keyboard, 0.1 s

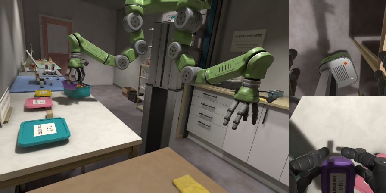R -422 201 1003, 2 100 -2, -30 -1 -96, 17, tips 19 -20 143, 18 13 142, -18 37 146, -18 -37 146. L 423 222 608, 0 100 0, -86 0 -51, 126, tips 18 74 147, 18 -74 147, -18 -74 147, -18 74 147. Base. Camera 357, 3 24 97, 99 -10 0

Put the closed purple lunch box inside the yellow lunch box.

R> a9 w27 e4
